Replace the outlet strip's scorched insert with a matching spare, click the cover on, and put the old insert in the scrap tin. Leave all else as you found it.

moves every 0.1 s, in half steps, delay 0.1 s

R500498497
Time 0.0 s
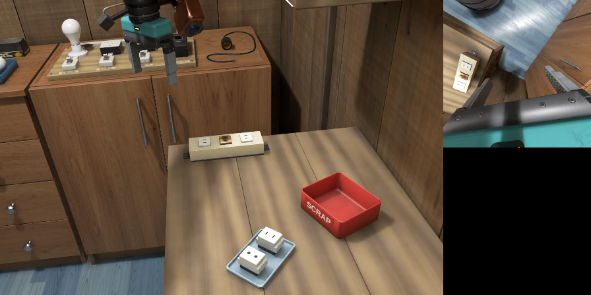C533 R456589464500600500425500566110

E510501
E534504
E568508
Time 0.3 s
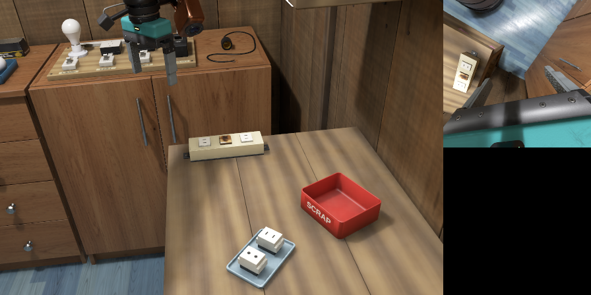C533 R456589464500600500425500566110

E601511
E624514
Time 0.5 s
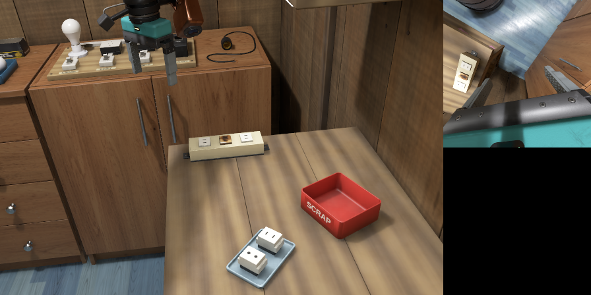C533 R456589464500600500425500566110

E631515
E620514
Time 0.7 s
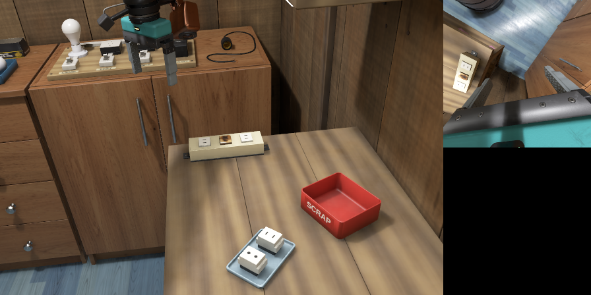C533 R456589464500600500425500566110

E594510
E557506
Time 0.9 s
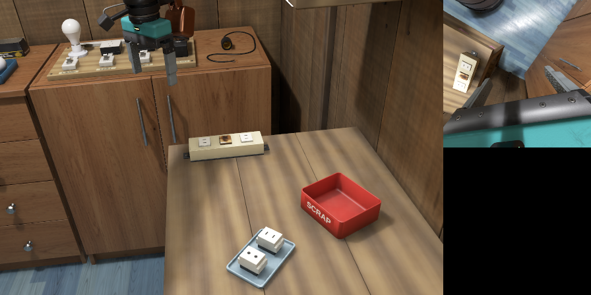C533 R456589464500600500425500566110

hold
hold
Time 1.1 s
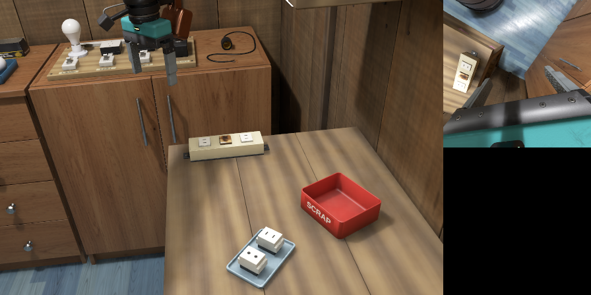C533 R456589464500600500425500566110

hold
hold
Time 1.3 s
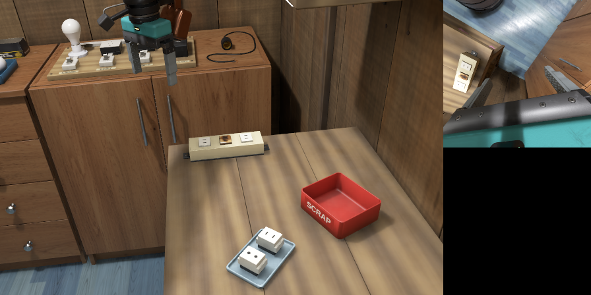C533 R456589464500600500425500566110

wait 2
R509496492506502495460
R521498484512502489500
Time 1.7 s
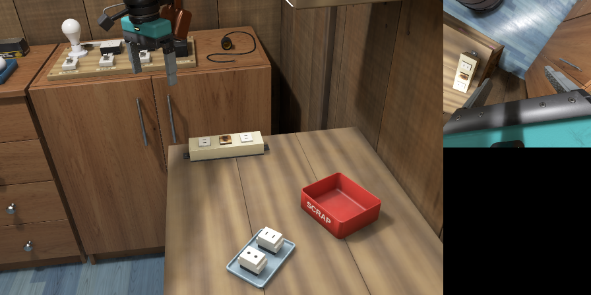C533 R456589464500600500425500566110

R534498472519508483500
R546498464525512477500
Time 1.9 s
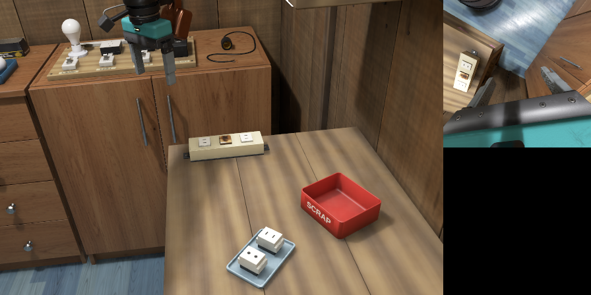C533 R458589463502600502425500567085

R553500460528520472500
R556502458529524470500
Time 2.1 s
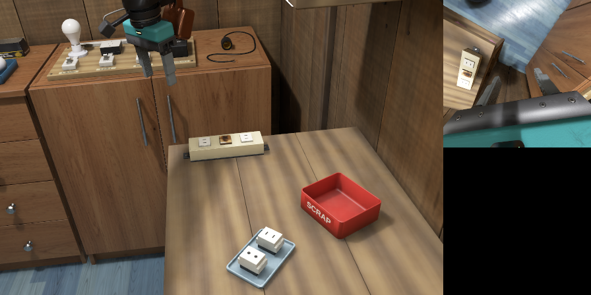C533 R462590460510599510428500570070

R555504459527526470500
R554504460526528469500
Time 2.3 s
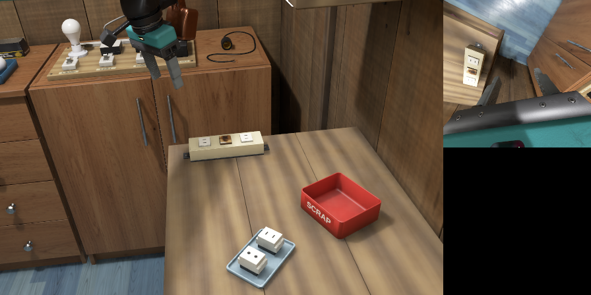C533 R467590457519597517433500575070

R554504459523530470500
R554506458521532468500
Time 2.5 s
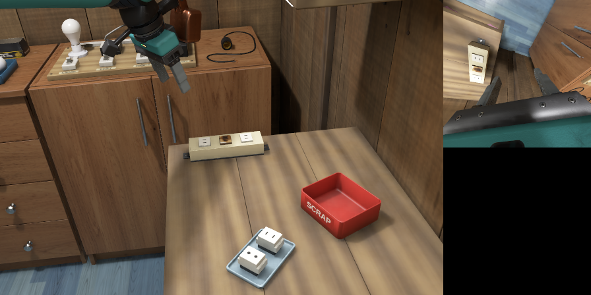C533 R470590454526594521438500578070

R552508459519532467500
R551510459516532468500
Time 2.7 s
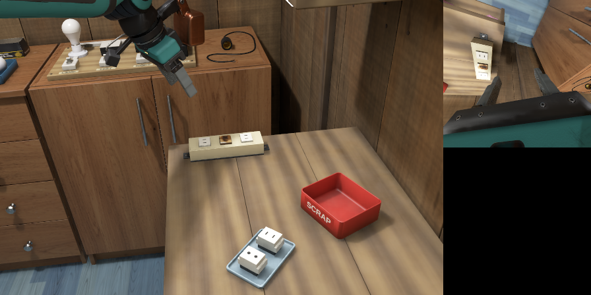C533 R475591451536590524445500583070

R549510457517532468500
R548512457515534467500
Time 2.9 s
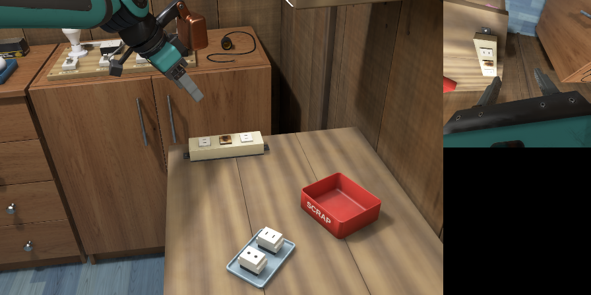C533 R480592447548584524455500589070

R548516456514534467500
R546518458512534466500
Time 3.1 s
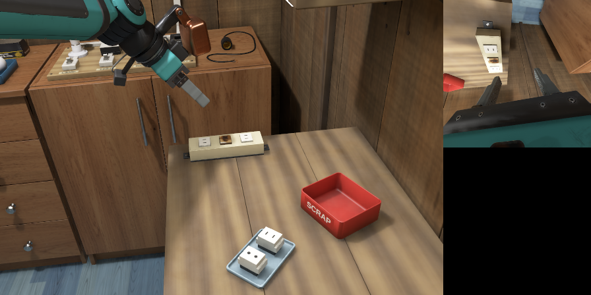C533 R484594444558578523463500593070

R545524457508534467500
R544528459508534469500
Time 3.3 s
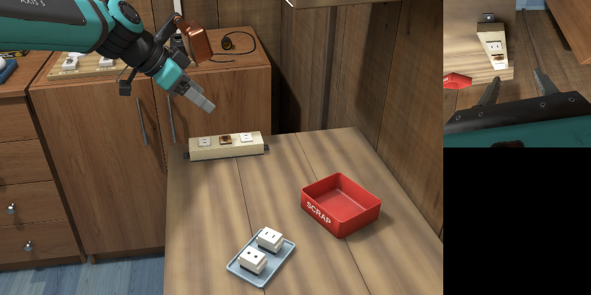C533 R488595440567572519473500596070

R536536466505528472500
R528538473504522478500
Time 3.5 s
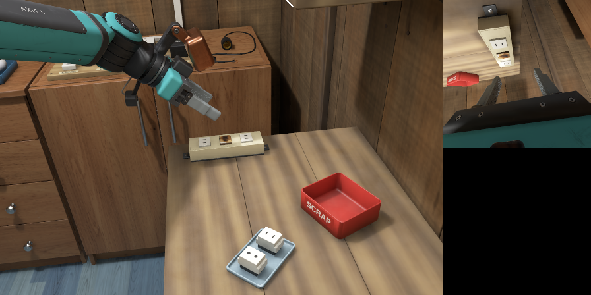C533 R490597438572567515480500598070

R515532482502514486500
R508522489
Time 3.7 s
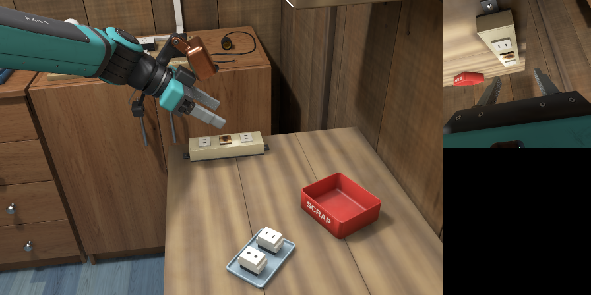C533 R494601435579561510488500599070

R503510494
hold
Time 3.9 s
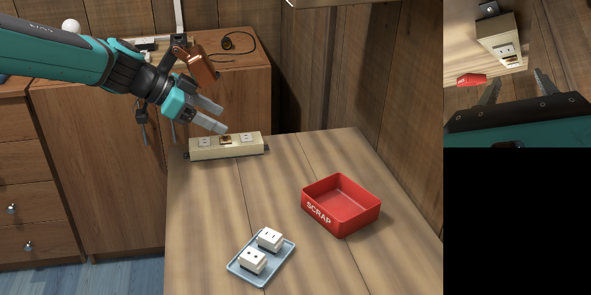C533 R494603434580560509490499599070

hold
hold
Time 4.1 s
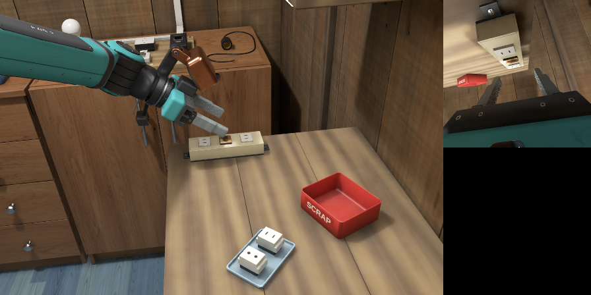C533 R494604434580559509490499599070

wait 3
R498496498
hold
hold
R509510493500502500500
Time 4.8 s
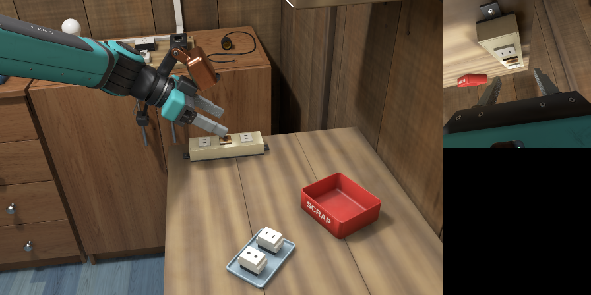C533 R494604434580559509490500599070

R519522490
R521540490498502500500
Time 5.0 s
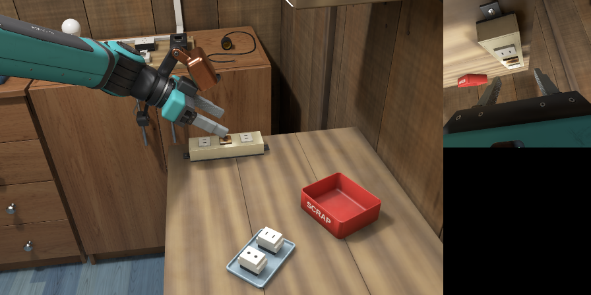C533 R495604434580559508490500600070

R515550491
R507552495
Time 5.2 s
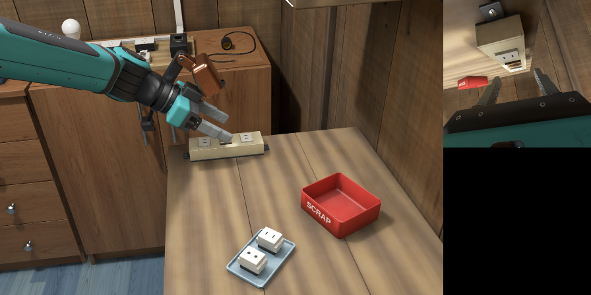C533 R497608433580560507491500600070

R500544496
R498532498
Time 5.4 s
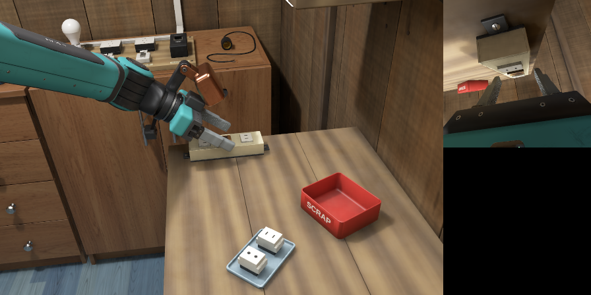C533 R497612433580559507491500600070

R498522498
hold
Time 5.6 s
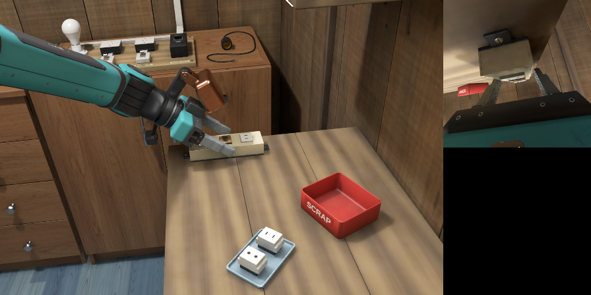C533 R497616433580559507491500600070

hold
hold
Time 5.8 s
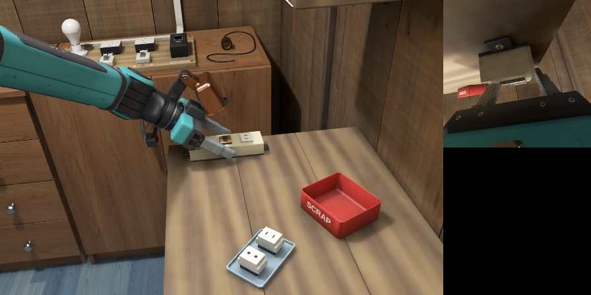C533 R497616433580559507491501600070

R500498498500500500468
hold
hold
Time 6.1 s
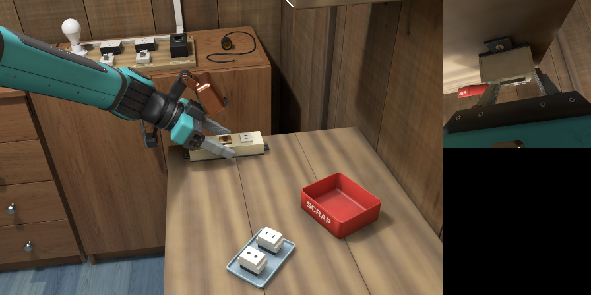C533 R497616433580559507491501600070

hold
hold
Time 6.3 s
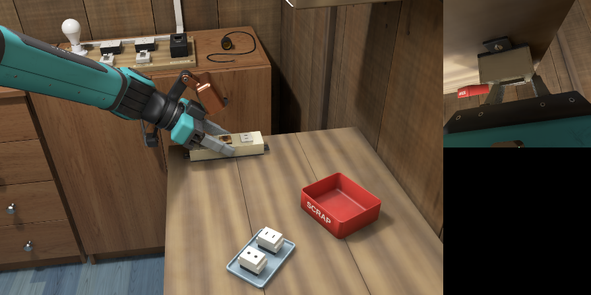C533 R497616433580559507491501600049

hold
R500488498
R500478498
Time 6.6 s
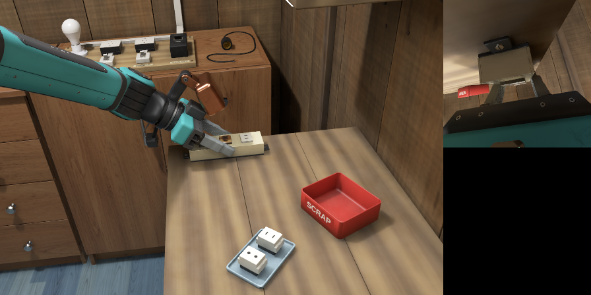C533 R497616433580559507491501600049

R498460498
R500448496
